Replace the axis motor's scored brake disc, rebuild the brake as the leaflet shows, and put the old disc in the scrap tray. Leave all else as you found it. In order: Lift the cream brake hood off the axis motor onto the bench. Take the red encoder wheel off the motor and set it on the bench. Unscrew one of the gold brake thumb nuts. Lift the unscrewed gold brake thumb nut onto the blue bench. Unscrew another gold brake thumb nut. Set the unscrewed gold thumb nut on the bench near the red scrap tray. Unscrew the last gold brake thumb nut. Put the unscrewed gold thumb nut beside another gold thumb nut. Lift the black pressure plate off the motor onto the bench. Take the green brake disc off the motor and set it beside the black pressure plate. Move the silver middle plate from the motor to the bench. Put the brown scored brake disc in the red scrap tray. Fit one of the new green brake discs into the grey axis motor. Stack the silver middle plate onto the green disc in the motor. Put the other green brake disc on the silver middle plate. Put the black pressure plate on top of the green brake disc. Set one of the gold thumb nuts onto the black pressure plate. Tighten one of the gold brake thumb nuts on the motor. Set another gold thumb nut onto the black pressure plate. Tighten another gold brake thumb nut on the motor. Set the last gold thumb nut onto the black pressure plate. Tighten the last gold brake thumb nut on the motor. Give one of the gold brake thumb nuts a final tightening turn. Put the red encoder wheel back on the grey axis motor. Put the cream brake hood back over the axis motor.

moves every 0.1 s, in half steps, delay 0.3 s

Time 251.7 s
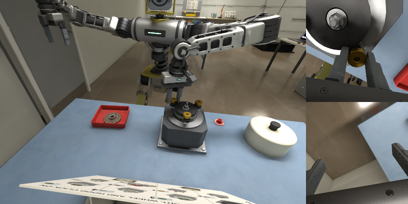C535 R381544438500600500590500457110e382521503 L523586375500600500401500489029e593516386

L503500501498566501500
L503500501500526500500
hold
hold
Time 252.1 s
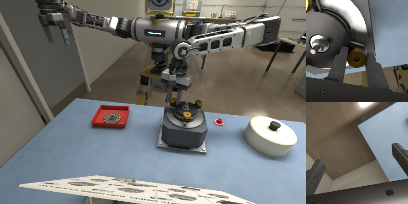C535 R381544438500600500590500457110e382521503 L523586375499600500419499559030e593517386

L502500499500502500515
hold
hold
hold
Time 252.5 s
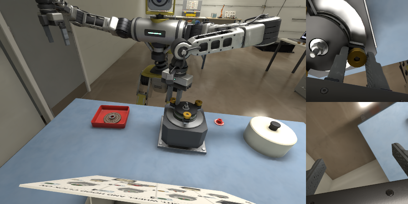C535 R381544438500600500590500457110e382521503 L523586375499600500422499562029e593517386

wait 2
L500468500
L502438499500494500500
L505436490500470500500e505470511
L509454477502442499500
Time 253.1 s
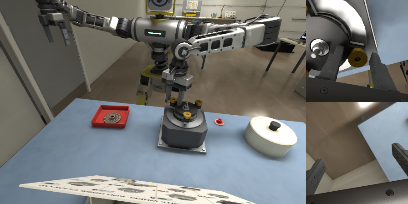C535 R382544438500600500590500457110e382521503 L523585375499600500422499563044e593517386

L512476471502424499500
L513492468500414500500
L514498467500412500500e502494503
L514500467500410500500e500490504
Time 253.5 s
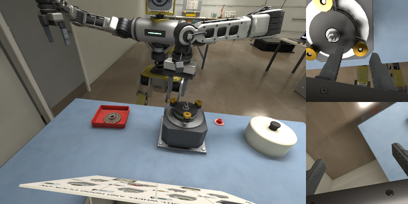C535 R382544438500600500590500457110e382521503 L524573372499600500407499537044e595512388

L514500467500410500500e499494503
L514500467502410499500e500498500
L514500467502410499500e497496499
L513502468499410498500e497496499
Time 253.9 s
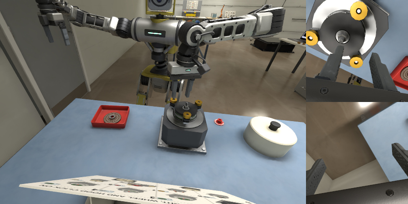C535 R382544438500600500590500457110e382521503 L527573365499600500404499472044e595511388

L513500468499412498500e497496499
L514504467500412500500e497498499
L514516470500416500500e496502498
L511530474500424500500e497508495
